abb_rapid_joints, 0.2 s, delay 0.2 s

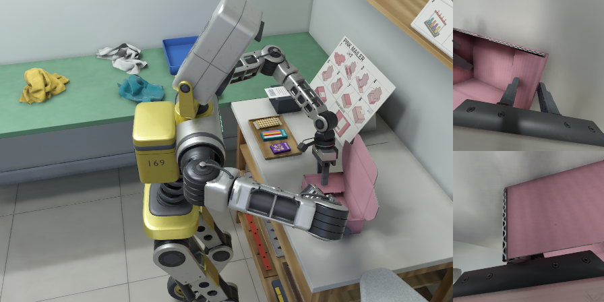R joints 88 27 -127 106 -152 60 -69, 497 -117 26, 64 0 -77, -1 100 -1, 9. L joints 88 31 -112 90 99 -53 56, 467 82 56, 1 -30 -96, -3 95 -30, 39. Torso joints 426. Base. Camera 33 -965 1121, 7 75 -66, 100 -9 0
T_ROB_R: MoveAbsJ [88.0,27.2,-127.4,106.0,-152.0,59.6,-69.4], vmax, fine, tool0;
T_ROB_R: g_MoveTo 9.2;
T_ROB_L: MoveAbsJ [88.5,31.4,-111.8,90.0,99.2,-52.8,55.7], vmax, fine, tool0;
T_ROB_L: g_MoveTo 38.7;
Set_torso [426.2];
Set_base [0.0,0.0,0.0];

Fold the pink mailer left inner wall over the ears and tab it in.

T_ROB_R: MoveAbsJ [86.5,26.8,-127.6,105.1,-154.2,59.9,-68.0], vmax, fine, tool0;
T_ROB_R: g_MoveTo 4.7;
T_ROB_L: MoveAbsJ [92.0,20.8,-119.5,88.2,89.3,-57.9,69.7], vmax, fine, tool0;
T_ROB_L: g_MoveTo 35.5;
Set_torso [427.5];
Set_base [0.0,-0.1,0.0];
